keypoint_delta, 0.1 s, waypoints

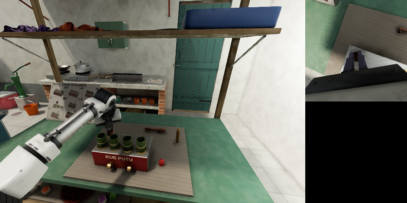R -220 386 535, -18 89 42, 92 -1 40, 12. Base. Head 20 24. Camera 540, 0 41 91, 100 0 0

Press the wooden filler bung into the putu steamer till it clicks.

R500520501500501498500501498 B500500500 E499501
